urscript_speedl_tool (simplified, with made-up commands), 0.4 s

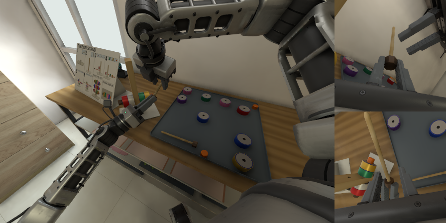R -26 193 366, 9 87 49, 84 20 -50, 34. L -61 255 359, 73 -35 59, 46 -39 -80, 22. Base. Head -23 42. Camera 415, 0 67 74, 100 0 0

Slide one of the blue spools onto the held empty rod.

right: speedl(in_tool([0.043, 0.199, -0.054, -0.17, 0.04, 0.01]), a=5)
right: rq_move(63)
left: speedl(in_tool([0.000, 0.000, 0.000, 0.00, 0.00, 0.00]), a=5)
left: rq_move(255)
set_base([0.000, 0.000, 0.000])
set_head([0.00, 0.00])
